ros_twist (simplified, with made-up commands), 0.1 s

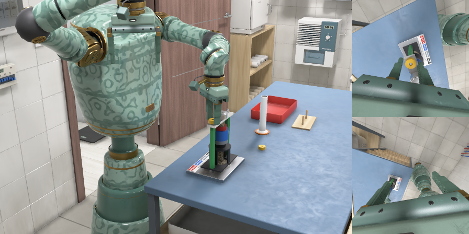R 371 -384 471, 0 0 -100, -84 -54 0, 110. L 471 -103 215, 0 0 -100, -82 57 0, 38. Base. Camera 1056 -1315 753, -48 80 -37, 86 51 -2

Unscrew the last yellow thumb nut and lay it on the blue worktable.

right_twist: {linear: {x: 0.000, y: 0.000, z: 0.000}, angular: {x: 0.00, y: 0.00, z: 0.00}}
right_gripper: {position: 0.110}
left_twist: {linear: {x: 0.006, y: -0.001, z: -0.003}, angular: {x: 0.01, y: -0.03, z: -2.18}}
left_gripper: {position: 0.038}
cmd_vel: {linear: {x: 0.000, y: 0.000}, angular: {z: 0.00}}
